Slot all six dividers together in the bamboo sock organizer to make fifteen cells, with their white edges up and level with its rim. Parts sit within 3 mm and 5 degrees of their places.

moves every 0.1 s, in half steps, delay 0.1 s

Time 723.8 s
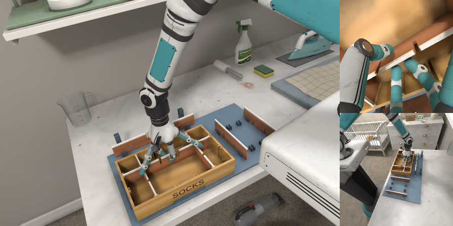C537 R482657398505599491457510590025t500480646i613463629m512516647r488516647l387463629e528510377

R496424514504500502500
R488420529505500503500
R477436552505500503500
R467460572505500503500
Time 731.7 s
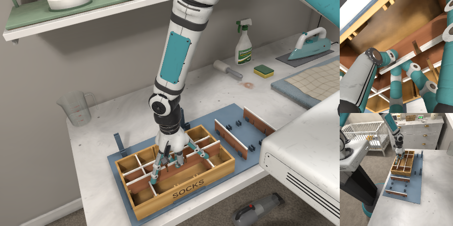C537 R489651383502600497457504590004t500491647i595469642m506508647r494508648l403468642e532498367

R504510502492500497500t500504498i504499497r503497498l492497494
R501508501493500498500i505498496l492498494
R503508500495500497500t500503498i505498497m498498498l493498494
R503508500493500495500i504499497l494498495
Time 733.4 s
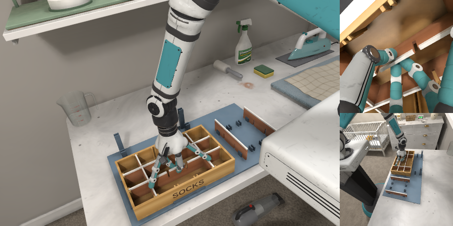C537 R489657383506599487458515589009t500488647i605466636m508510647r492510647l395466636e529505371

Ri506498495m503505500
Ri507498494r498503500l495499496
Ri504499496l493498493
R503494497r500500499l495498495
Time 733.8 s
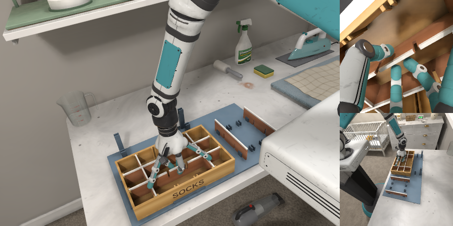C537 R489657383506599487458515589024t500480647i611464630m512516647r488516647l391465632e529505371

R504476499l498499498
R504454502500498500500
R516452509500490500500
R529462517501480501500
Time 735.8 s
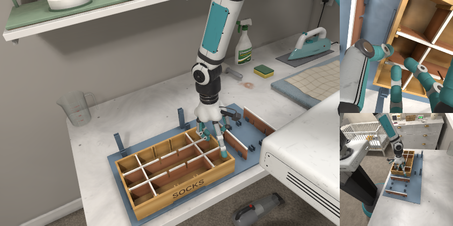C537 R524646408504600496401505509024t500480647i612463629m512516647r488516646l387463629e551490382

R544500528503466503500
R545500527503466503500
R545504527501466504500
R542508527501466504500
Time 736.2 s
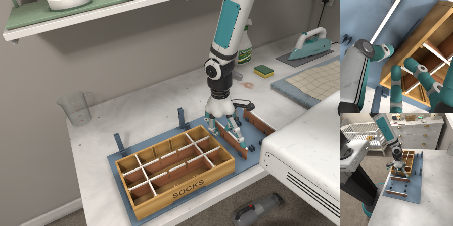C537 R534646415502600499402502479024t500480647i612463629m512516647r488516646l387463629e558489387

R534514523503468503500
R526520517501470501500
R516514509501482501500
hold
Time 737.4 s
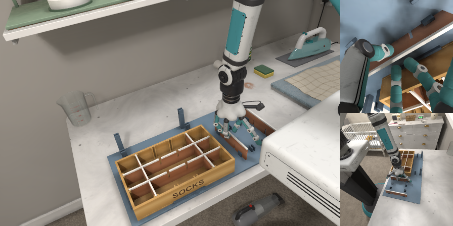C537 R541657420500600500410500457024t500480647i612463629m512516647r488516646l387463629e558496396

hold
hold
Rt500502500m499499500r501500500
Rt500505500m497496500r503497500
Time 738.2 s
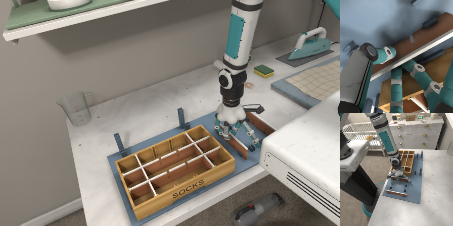C537 R541659420500600500410500457013t500486647i612463629m508512647r491512647l387463629e557498397

Rt500505500m496495499r503496500
Rt500505500m496494500r503496500
Rm496494502r503496500
Rt500500499m499499499r504495500
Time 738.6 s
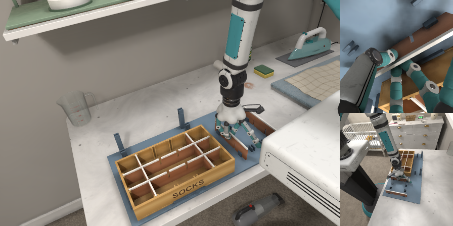C537 R541659420500600500410500457005t500490648i612463629m506509650r493509648l387463629e557498397

Rt500505497m495493495r505494499
Rt500515491i498501502m490486488r508490491l502501502
Rt500524485i496501503m485481485r512485485l505502505
Rt500526482i494502505m483479482r514482482l507502506
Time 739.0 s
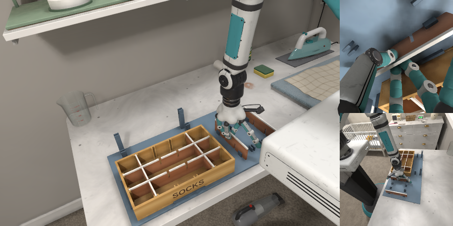C537 R541659420500600500410500457002t500492647i611464630m506507649r494507647l389464631e557498397

Ri494502505m484478482r514482484l507502506
R501496499i494502505l506502505
R501480499i494502505l506502505
R503458500i494502504l506502504
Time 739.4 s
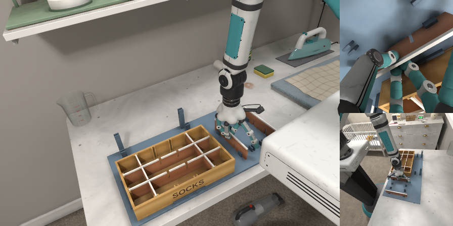C537 R541658420500600500410500457001t500492647i604466636m505507649r494507647l396466637e557497396

R503434500i494502504r513483485l504501503
R500416497i494502504m484478481
R482414489i494502504l503501502
R462424478499498499500i494502503l501500501
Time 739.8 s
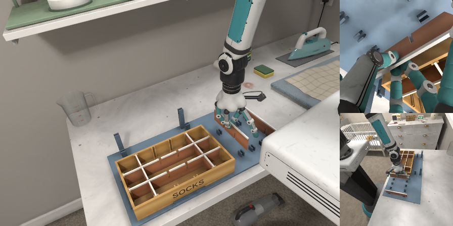C537 R539641419499600500410500457001t500492647i597468641m505507649r494507647l400468640e563485385

R435452466497498497500i494502503
R419480457496500498500i495502503r513483486l500500499
R412494455
R412498452494500500500i497501502m484477481l501501501
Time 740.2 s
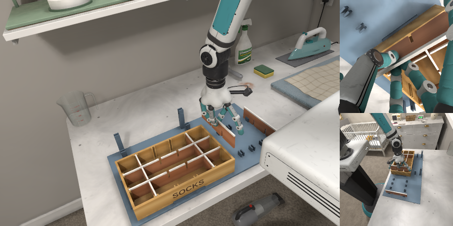C537 R522635410501600499410501456001t500492647i591470644m505507649r494507647l402468641e558483376

R412500452l505502503
R413500454497500500500
R415502455496500498500l501500501
R419506457496500501500r513484486l501500500
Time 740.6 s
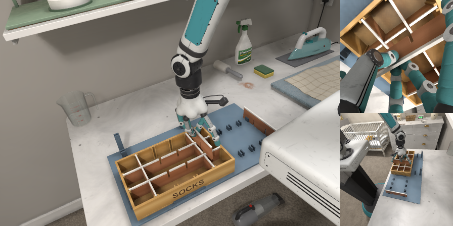C537 R505635401503600496410501456001t500492647i589471645m505507649r494507647l407470644e550486373

R442516468496500501500
R468524483m484477480l497499498
R488516492
R499504499
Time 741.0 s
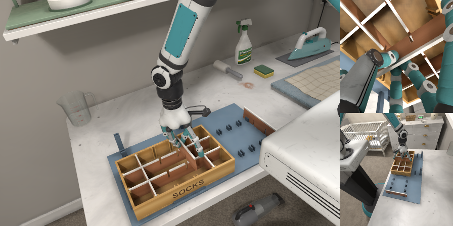C537 R493639395504600494410501456001t500492647i589471645m505507648r494507647l407470644e541491371

hold
hold
R503504497497502503500
R503512497494502502500
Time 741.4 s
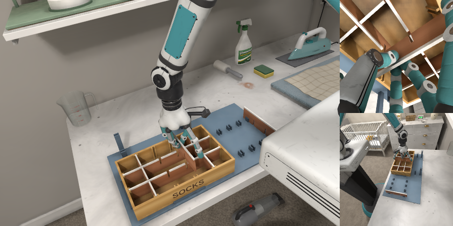C537 R493640394502600493410499457001t500492647i589471645m505507648r494507647l401468641e541492371

R503514500m483477480r512484487
R501512501
R501510501
R501508501
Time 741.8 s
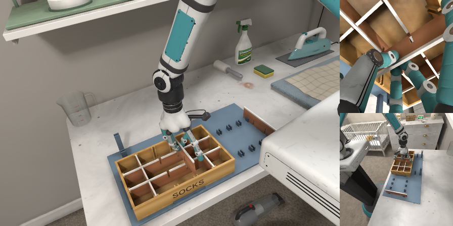C537 R493643394502600491410498457001t500492647i589471645m505507648r494507647l401468641e539494373

R503506500501500501500
R504506499504500502500
R504506496505500503500
R503506495505500503500m483476479r512485487
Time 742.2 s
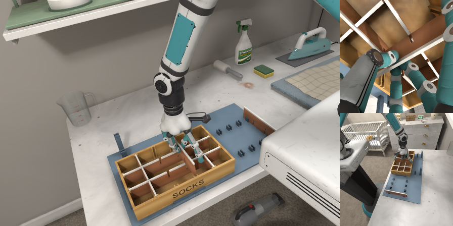C537 R493645394501600494410498457001t500492647i589471645m505507648r494507647l401468641e538495373

R504506496505500503500
R504506496505500503500
R503502497
hold
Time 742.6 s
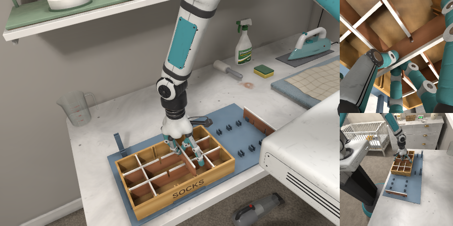C537 R493647394499600497410498457001t500492647i589471645m505507648r494507647l401468641e538495372

Rt499524482r512486488
hold
Rt499522485m484477481r510488491
R503502500t499516490i499500500m487481486r507493495
R503504500t499512493m489484489r505496497
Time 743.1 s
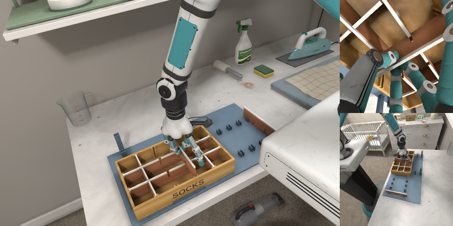C537 R493647394499600497410498457001t500492646i589471645m505507649r494508647l401468641e538495372

R501506499t499510494m491486490r504497497
R503508497t499508496m493488492r505494495
R503510497501500499500t499507497i501500500m494490494r505495496
R503510500502500496500t499506497i503499499m495491495r504496497l498499499
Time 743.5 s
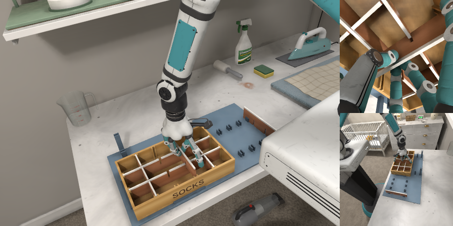C537 R493649394499600497410498457003t500491647i588471645m505507649r493508647l401468641e536497372

R503508500502500496500t499506497i505498498m496493496l497499498
R501508499503500495500i507498497r503497498l496499497
R501510499505500493500t499505497i507498496m496493496l495499496
R501510499503500492500i507498496m496494496l496499497
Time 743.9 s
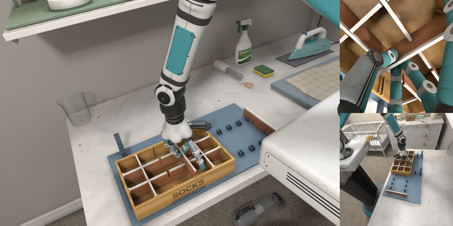C537 R493651394503600499410502457003t500491648i593470643m506507649r493508647l398467639e535498372

R501508499502500493500i506498496r503498498l495498496
R501510499503500495500i505498496
R501510499505498493500i504499497l496499497
R501508499505498493500t499505498i503499498m497494497l497499497
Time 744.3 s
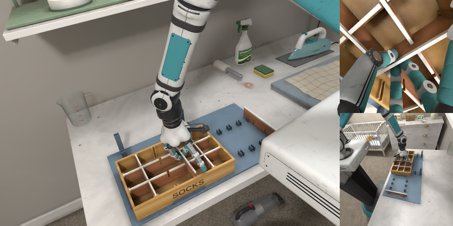C537 R493654394509600502410509457004t500490648i601467638m506507649r493508647l395466636e531502371

R501508499503500495500i503499498
R501506499l498499498
R501504499
R504504499t500504498m498496498r502498499l497499497
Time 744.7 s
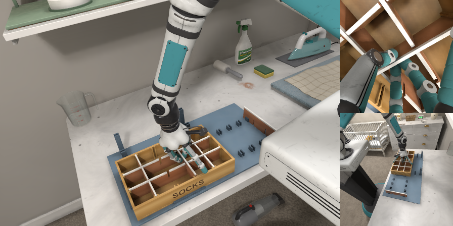C537 R493656394512599504411512457004t500490648i604466636m506507649r493508647l396466637e530504371

R504506499t500501499m499498499r501499499l499500499
R503504500499500499500t500499500i499500500m500500499r500501500l501500501
R503502500m501501499r500501500
Rt500499500m501501499r500501500l501501501
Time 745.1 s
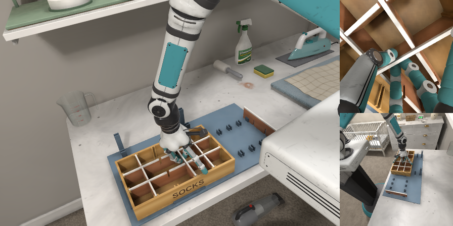C537 R493657394512599504411513457006t500489649i603466636m506508649r492509647l395465636e529505371

R504502499m501501500r499501500
Rt500497500m502503500r498503500
Rt500494499i503499499m504506499r497505500l499500499
Rt500492499i504499497m505507499r496508500l498500499
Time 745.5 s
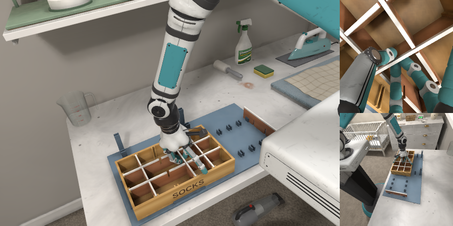C537 R493657394513599505411513457012t500486648i604466636m508511648r491511647l394465635e529505371

Rt500493499i506498495m504506499r496507500l497500498
Rt500496499i505499496r498504500l492498493
Ri504499496m501502499l494499495
Rr501500500l495499495
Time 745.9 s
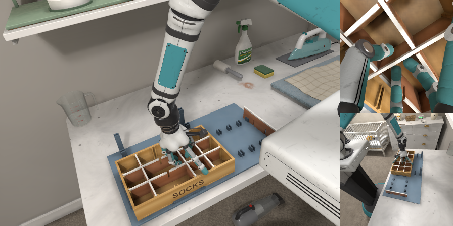C537 R493657394513599504411513457025t500479647i608465634m512516647r487517647l389464631e529505371

R501494499i504499496l498499498
R503472500i504499497l500499500
R510450502l501500501
R539448516500500503500
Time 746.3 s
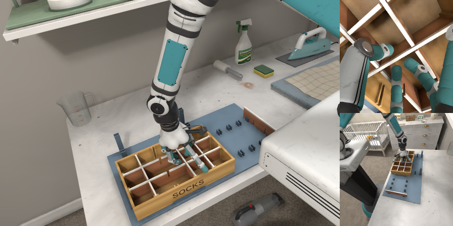C537 R494652394513599503411513457025t500479647i610465632m512517646r488517647l387463629e532501370

R567458534i503499497
R584474543498500504500
R589488544498500504500
R592496544500500503500
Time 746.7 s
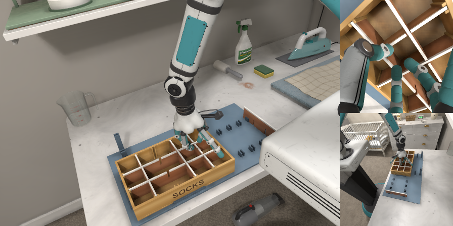C537 R508646401510599502410510457025t500479647i612464630m512517646r488517647l387463629e540494374

R592498544500500503500
R592500544500500503500
R592498547500500503500
R592498547500500503500
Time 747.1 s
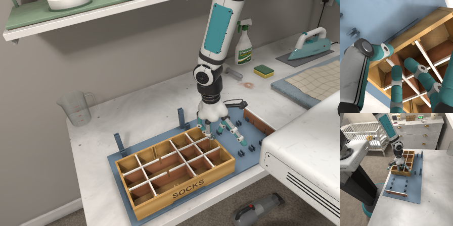C537 R530646413507600502410507457025t500479647i613464629m512517646r488517647l387463629e554489384

R592498544500500503500
R592498544500500503500
R592498544500500503500
R591498545500500503500
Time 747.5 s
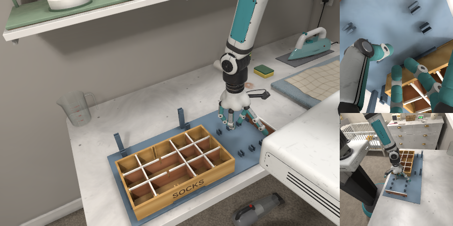C537 R550646423504600501410504456025t500479647i613464629m512517646r488517647l387463629e566488391

R591500545500500503500
R591504545500500503500
R584508540500500503500
R563516529
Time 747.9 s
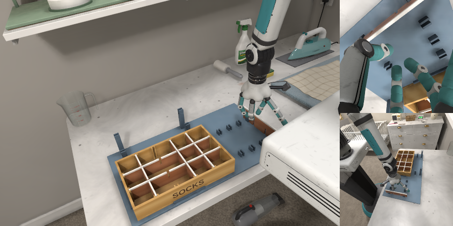C537 R570647433500600500410500456025t500479647i613464629m512517646r488517647l387463629e579489398

R539522516500500500500
R517514507
R505502503
hold
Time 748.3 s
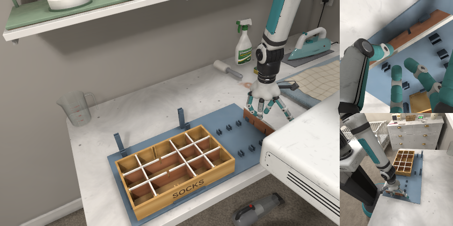C537 R575650436500600500410500456025t500479647i613464629m512517646r488517647l387463629e582492402

hold
R500520497
R499542499
R499542499
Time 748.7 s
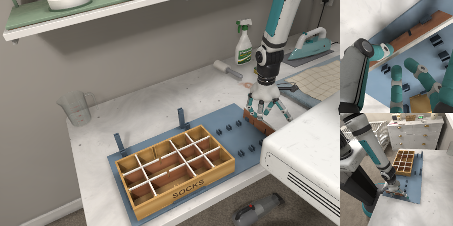C537 R575655436500600499410500457025t500479647i613464629m512517646r488517647l387463629e581496405

R500530500501500501500
R502516496
hold
R501498499
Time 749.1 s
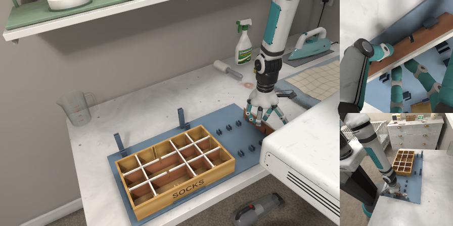C537 R574659436500600500410500457025t500479647i613464629m512517646r488517647l387463629e581499408

Rt500502500m499499500r501498500
Rt500505500m497496500r503495500
Rt500505500
Rt500505500m497496500r503495499
Rt500505500m497496500r504495499
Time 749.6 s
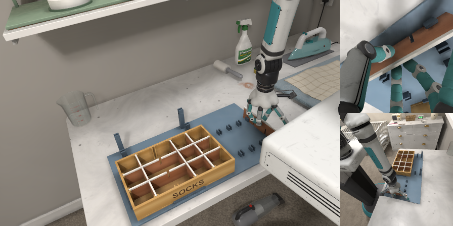C537 R574659436500600500410500457018t500483647i613464629m510514647r490514647l387463629e581499408

Rt500505500m497496500r503495500
Rt500505500m497496500r503496500
Rt500505500m497496500r503496500
Rt500505500m496495500r505494502
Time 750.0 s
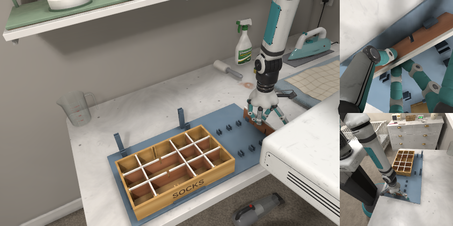C537 R574659436500600500410500457007t500489647i613464629m508510647r493509647l387463629e581499408

Rt500500499m495494501r501499499
Rt500503499r503496497
Rt500512493i498501502m493491492r508489490l502500501
Rt500521487i494502505m488485485r513483486l504501504
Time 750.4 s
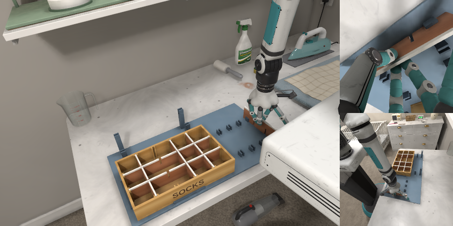C537 R574659436500600500410500457004t500489648i613464629m506507650r493507649l387463629e581499408

Rt500526481m485481480r516479482l506502505
Ri494502505m486482483l506502505
R501494499t500525482i494502505r517478484l506502505
R501476499i494502505l506502505
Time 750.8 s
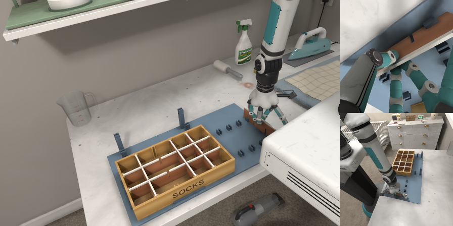C537 R574659436500600500410500456001t500492647i606466635m506507647r495507648l394465635e581499408

R501450499i494502504l506502504
R501422499i493502504r516478481l506502504
R496406496i493502504m486483485r516477481l506502504
R470416484i493502504l507502504
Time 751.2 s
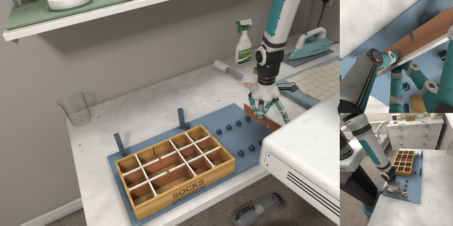C537 R574649436500600500410500456001t500492647i599468640m506507647r495506649l400467639e582491401

R441436470i493502504
R419464460497500500500
R408486453i495501502l504502502
R404496452497500500500
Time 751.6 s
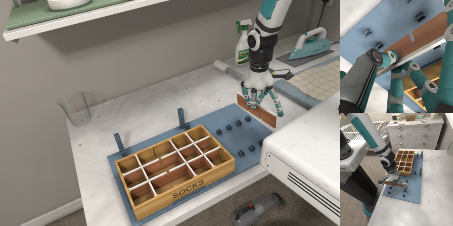C537 R560635429500600500410500457001t500492647i591470644m506507647r496506649l407469643e576481386

R404500452497500500500m486484486r516476480l504501502
R404500452
R405500450497500500500
R405500450
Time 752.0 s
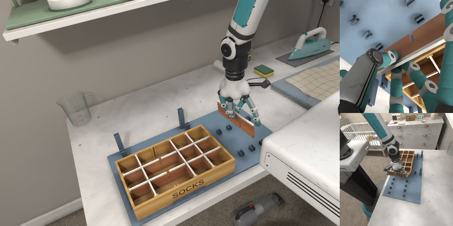C537 R541635419501600499410501457001t500492647i589471645m506507647r496506649l410471645e567481382

R404498452t501525482m487485487r516476479
R404498452497500503500
R404500452
R404500452497500500500
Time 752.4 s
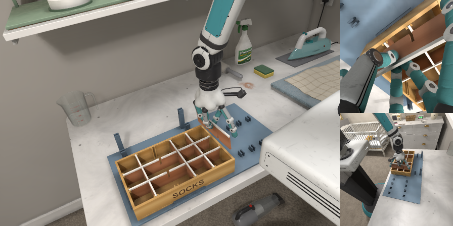C537 R517635407502600497410501457001t500492647i589471645m506507647r496506649l411471645e554484374

R404500452497500500500
R405498453t501525482m487486488r517475479
R405498453497500503500
R405502453496500501500
